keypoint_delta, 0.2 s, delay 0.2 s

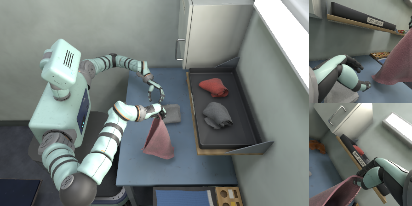R 10 711 511, 38 91 16, 85 -41 34, 0, tips 13 30 104, 18 41 105, 3 39 106. L -17 870 735, -12 58 -81, -99 0 15, 37, tips 13 -14 104, 18 -64 105, 3 -64 105. Base. Camera 1072, -2 77 63, 100 2 0

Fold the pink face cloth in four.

R498476500500500500500500501t503526488i498482490m502490494 L500500500496501501505501499t500500500i500500500m500500500 B500500500
